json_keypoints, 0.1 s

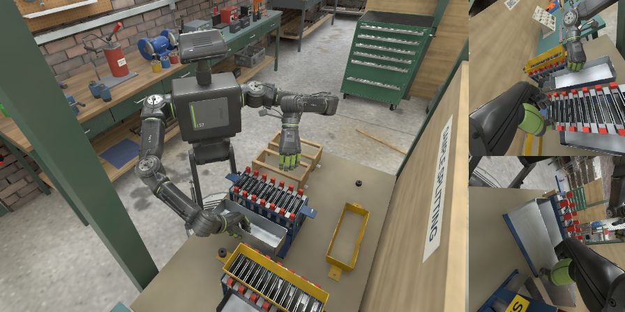R 547 27 153, 26 39 -88, -85 52 -2, 0, tips 16 39 124, 21 52 126, 4 51 124, -13 49 122, -28 50 109. L 402 233 339, 0 0 -100, -94 34 0, 26, tips 15 -26 124, 21 -67 125, 4 -67 125, -13 -68 121, -27 -70 109. Base. Camera 1070 -65 1024, -74 12 -67, 21 98 -5
{"right": {"points": [515.8, -19.4, 258.8, 555.3, 22.0, 152.8, 538.2, 32.5, 152.5], "thumb": [15.6, 38.7, 124.4], "index": [21.3, 52.4, 125.9], "middle": [3.5, 50.5, 124.4], "ring": [-12.7, 49.2, 121.5], "little": [-27.9, 49.7, 108.7]}, "left": {"points": [402.1, 232.9, 458.7, 380.0, 240.3, 338.8, 423.3, 224.8, 338.7], "thumb": [15.0, -26.3, 124.3], "index": [20.7, -67.3, 125.3], "middle": [4.4, -67.5, 125.1], "ring": [-12.5, -68.0, 121.4], "little": [-27.1, -70.0, 108.8]}, "base": [0.0, 0.0, 0.000]}

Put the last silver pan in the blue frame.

{"right": {"points": [515.9, -19.4, 252.6, 555.4, 22.0, 146.6, 538.4, 32.6, 146.3], "thumb": [15.1, 54.0, 119.0], "index": [20.2, 41.1, 121.3], "middle": [4.3, 44.8, 120.9], "ring": [-12.2, 46.6, 120.7], "little": [-26.7, 48.9, 108.9]}, "left": {"points": [402.1, 233.7, 458.5, 379.7, 241.0, 338.6, 423.5, 225.4, 338.5], "thumb": [15.3, -25.8, 124.4], "index": [20.7, -67.8, 125.3], "ring": [-12.3, -67.1, 122.0], "little": [-27.1, -70.2, 108.9]}}
